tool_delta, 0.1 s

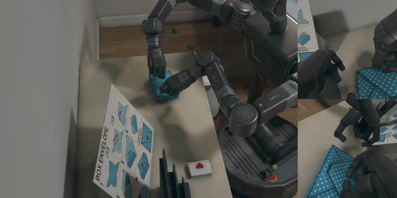R 10 1292 1340, 1 100 -5, 17 -5 -98, 0, tips 18 36 106, 19 58 108, 6 43 74, -10 40 66, -22 39 60. L 45 1284 1240, -32 93 16, 84 21 50, 32, tips 15 -15 109, 16 -79 109, 7 -44 74, -9 -41 66, -22 -39 59. Camera 1352, -2 73 68, 100 3 0

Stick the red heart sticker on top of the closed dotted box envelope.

R513451484500499527500t500500500i500500500m500500500r500500500l500500500 L454488485498494495494t501496498i501505499m500500500r500500500l500500500
